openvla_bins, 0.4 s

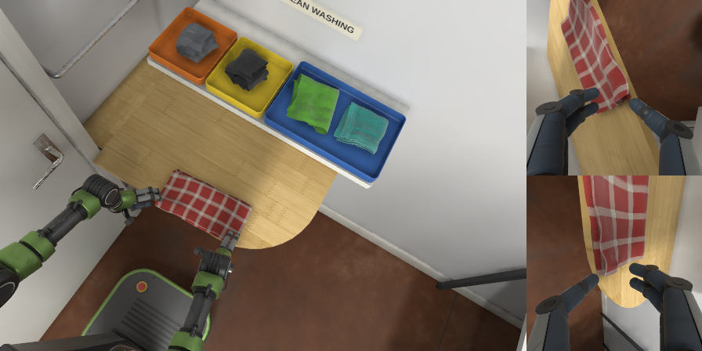R -108 224 1229, 21 -35 91, 36 -84 -40, 42, tips 0 -30 146, 12 29 147, -12 29 147. L -373 83 1251, 59 4 81, -72 47 50, 42, tips 0 30 146, 12 -29 146, -12 -29 147. Base. Camera 1284, 11 -36 -93

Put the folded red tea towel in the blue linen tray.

128 131 127 128 127 127 90 128 128 128 128 128 128 128 128 128 125 129 127 128 126 123 91 128 128 128 128 128 128 128 127 128 128 128 128
